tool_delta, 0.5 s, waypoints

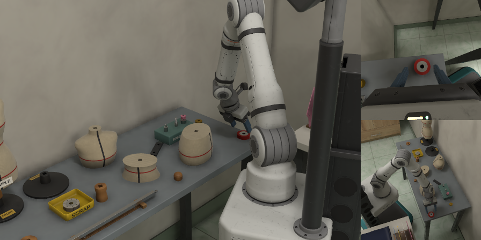R 211 935 1781, 35 87 34, 71 -1 -71, 66. Base. Camera 984, -1 45 89, 100 2 0

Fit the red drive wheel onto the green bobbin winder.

R498504532500500500500 B500500500
